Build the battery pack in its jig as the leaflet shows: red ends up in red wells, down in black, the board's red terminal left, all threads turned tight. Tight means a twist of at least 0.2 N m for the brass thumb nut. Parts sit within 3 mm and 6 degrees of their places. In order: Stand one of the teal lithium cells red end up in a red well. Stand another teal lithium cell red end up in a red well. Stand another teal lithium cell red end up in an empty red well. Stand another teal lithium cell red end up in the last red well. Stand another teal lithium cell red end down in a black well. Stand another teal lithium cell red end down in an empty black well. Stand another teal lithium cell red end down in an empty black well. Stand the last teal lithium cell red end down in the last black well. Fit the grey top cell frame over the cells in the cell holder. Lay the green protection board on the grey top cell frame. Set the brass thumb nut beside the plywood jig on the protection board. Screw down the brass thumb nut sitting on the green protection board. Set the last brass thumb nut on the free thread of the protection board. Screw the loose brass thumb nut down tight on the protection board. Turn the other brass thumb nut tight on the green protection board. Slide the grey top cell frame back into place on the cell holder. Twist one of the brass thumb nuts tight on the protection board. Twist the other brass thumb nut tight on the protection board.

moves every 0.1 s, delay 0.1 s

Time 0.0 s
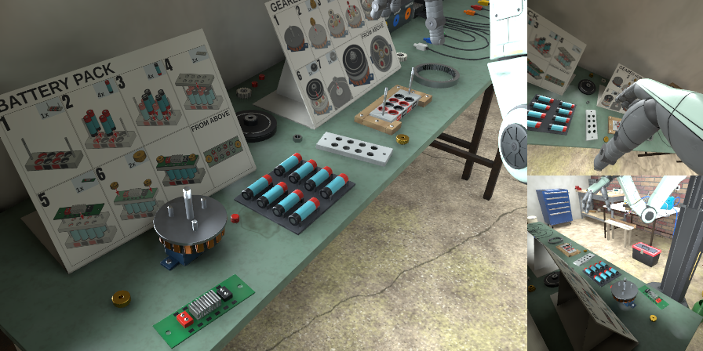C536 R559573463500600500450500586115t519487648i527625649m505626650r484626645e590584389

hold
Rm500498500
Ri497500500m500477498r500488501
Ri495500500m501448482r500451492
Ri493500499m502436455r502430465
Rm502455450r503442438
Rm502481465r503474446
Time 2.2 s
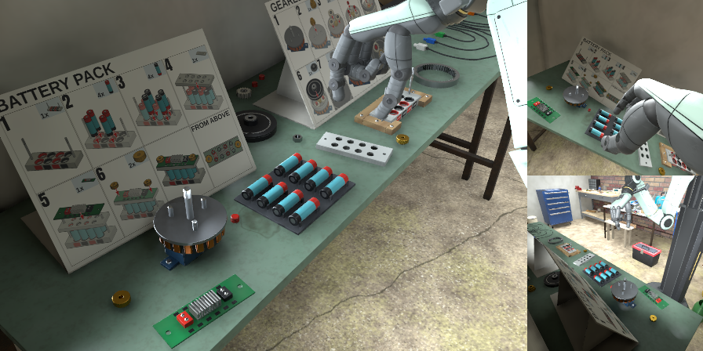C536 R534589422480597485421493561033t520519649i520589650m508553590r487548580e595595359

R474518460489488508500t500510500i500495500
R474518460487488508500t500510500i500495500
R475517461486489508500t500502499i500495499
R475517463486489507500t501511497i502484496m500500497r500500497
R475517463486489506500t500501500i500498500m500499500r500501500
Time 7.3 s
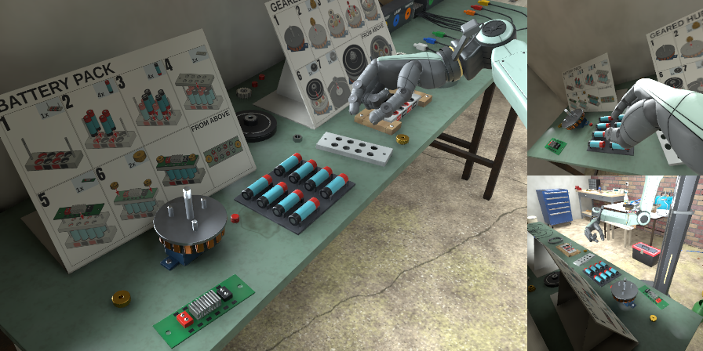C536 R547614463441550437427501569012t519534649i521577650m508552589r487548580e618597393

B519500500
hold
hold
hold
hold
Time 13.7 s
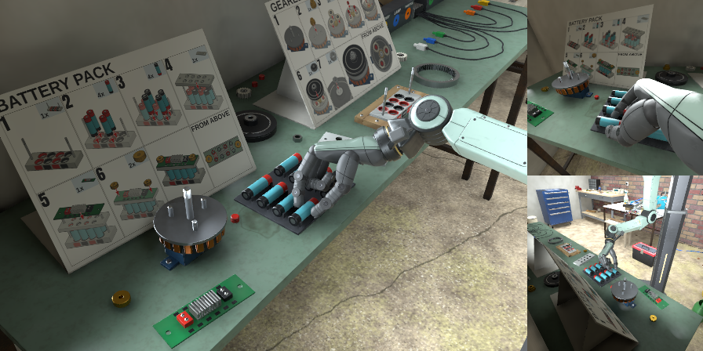C536 R521648435455576454423493564007t520539648i521577650m508553582r486550572e628597382

R500497499504500497500
R500498499504500497500
R499503500503500498500t500497500m500500503r500499503
R499506500i499500500m500499504r500499505
R500505500m500500503r500499504
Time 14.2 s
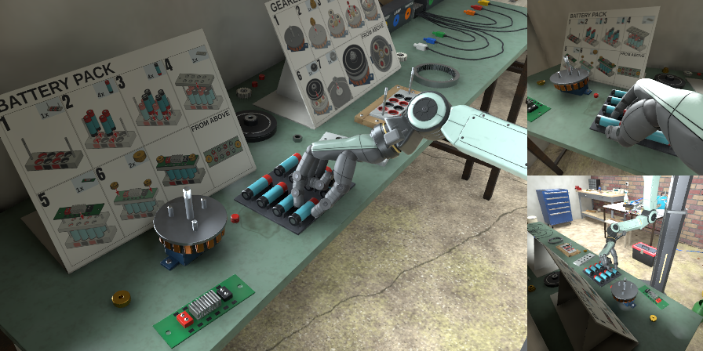C536 R521648435459582459423493563008t520538648i521577650m508552583r486549574e630596382

Rm500500502
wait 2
Rt500502501i500501501m500500504r500499503
Rt500503501i500501500
hold
Rt499505500
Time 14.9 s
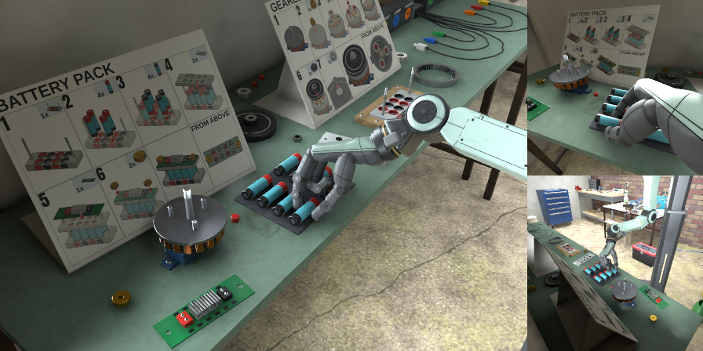C536 R521649435459582459423493563009t520538649i521578650m508552589r486548579e630596382

Rt499505500
Rt500505500
Rt500503499i500497500
Rt501507497i501492498m500500497r500501498
Rt501511496i502488497m500499496r500500496
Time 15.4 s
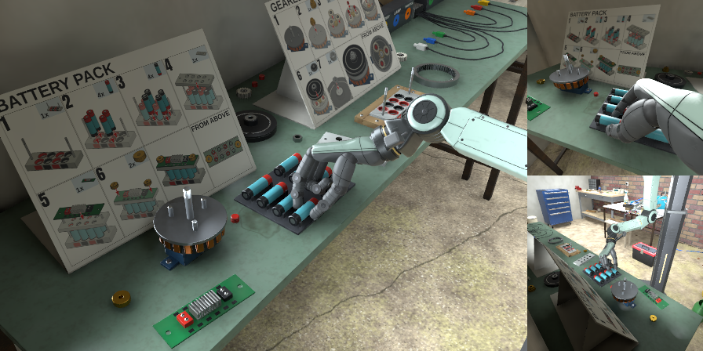C536 R521649435459582459423493563005t520541649i521578650m508552590r486548579e630596382

Rt501513496i502488497
Rm500500496r500500496
Rm500500496r500500497
Rm500500496r500500497
Rm500500496r500501497
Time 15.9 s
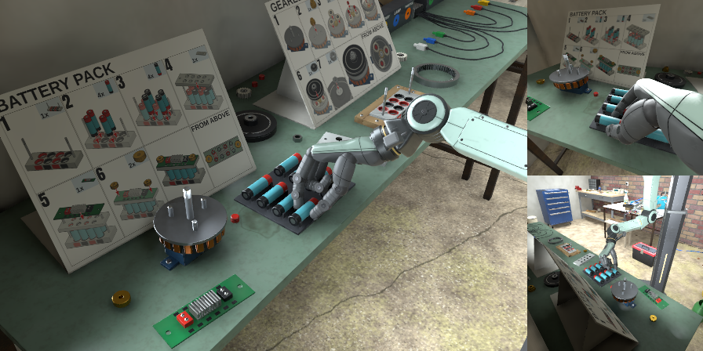C536 R521649435459582459423493563004t520541649i521577650m508552583r486548573e629596382

hold
R500494500t501514496m500500496r500501497
R500484500501500500500
R501474502503500498500i501489497m500501498r500501498
R503468505505501495500
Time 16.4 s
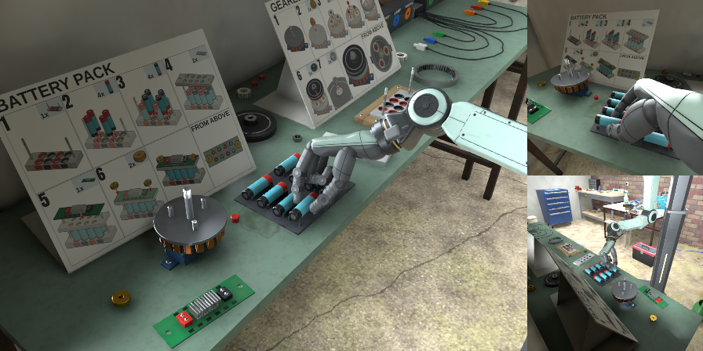C536 R521645435459582460423493563003t519542649i521577650m509552577r486550569e630596381

R507465512507501492500t502513496m500502499r500502498
R511465521510501490500
R515467529512501488500
R517470534512501487500
R518472536513501487500
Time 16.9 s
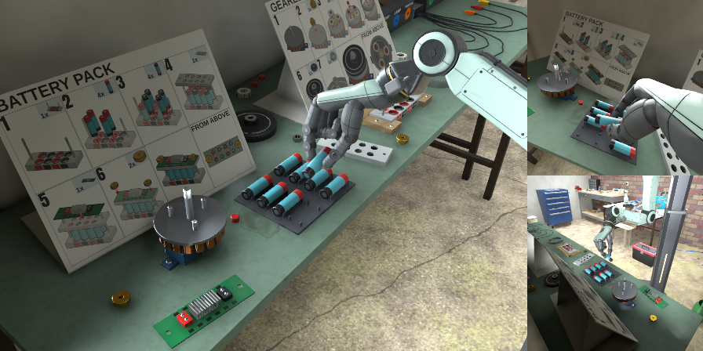C536 R527626447474594477424494564004t519542649i521577650m509554576r486552567e627597384

R518473535513501487500
R518475534513501487500
R517478533513501487500
R517481534513501486500
R518484535514501486500
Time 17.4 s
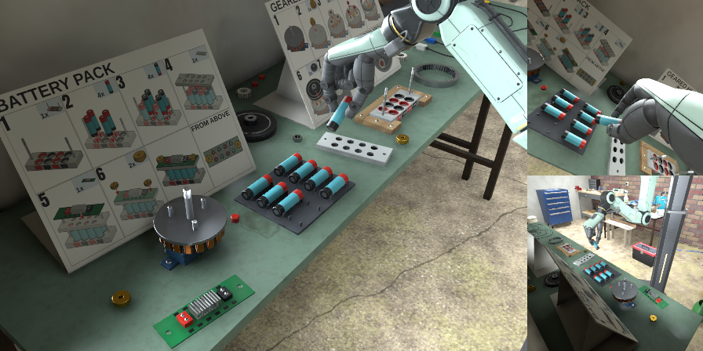C536 R538613467497600502424497565004t519542649i521577650m509554576r486552567e618597393

R518488536514501486500
R518491536513501486500
R519496536513501487500
R520500537514501487500
R520504538514501486500
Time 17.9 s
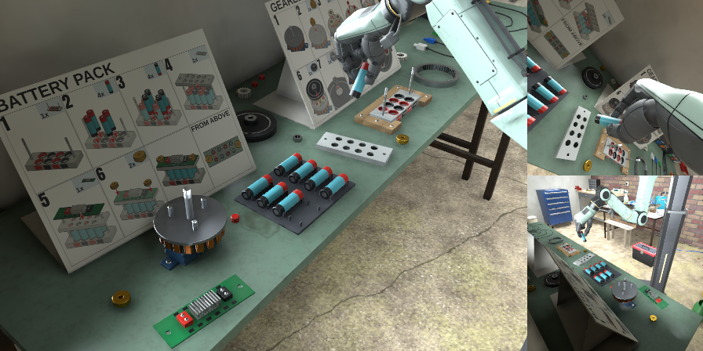C536 R549608488521594526425499566004t519542649i521577650m509554576r486552567e612596400

R520508539514501487500t503513496m500500499
R520512539514501487500
R521514540514501487500
R521516540513501487500
R521518538513500488500
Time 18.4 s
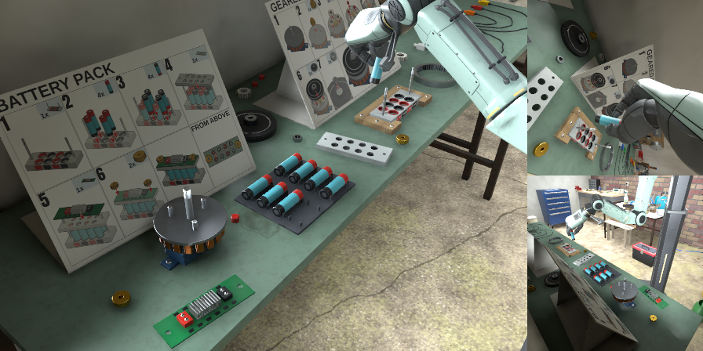C536 R562613511544577547427500568004t520542649i521577650m509554575r486552567e611596402

R517523532512500489500
R512530522510500490500
R506530513508500493500
R502525505505500495500
R500517501
